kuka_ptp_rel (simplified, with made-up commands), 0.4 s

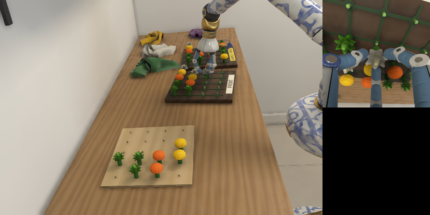R joints 37 48 -17 75 24 55 -125, 483 -411 85, 15 2 -99, 43 90 8, 30, tips 0 -23 145, 20 11 145, -20 11 146. Torso joints 512. Base. Camera 469 1045 663, 14 -88 -45, -99 -10 -11

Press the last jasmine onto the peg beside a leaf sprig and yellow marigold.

PTP_REL {A1 -0.25, A2 0.41, A3 -0.04, A4 0.43, A5 -0.22, A6 -0.54, A7 0.15}
GRIP(15.0)
SET_index({index_x 1.1, index_y -0.3, index_z 0.3})
SET_middle({middle_x -0.7, middle_y 1.3, middle_z 1.5})
